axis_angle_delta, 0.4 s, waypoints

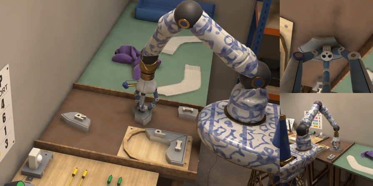R 463 -114 40, -1 0 -100, -11 -99 0, 32, tips 0 -24 146, 23 13 146, -19 11 146. Base. Camera 255 1440 1083, 13 -84 -53, -98 -20 9

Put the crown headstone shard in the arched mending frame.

position: 0.1 0.3 5.0; rotation: 0.00 -0.04 1.00 2.0; gripper: 1.7; thumb: 0.0 0.8 -0.3; index: -1.1 -0.6 -0.4; middle: 1.0 -0.6 -0.4
base: 0.0 0.0 0.0
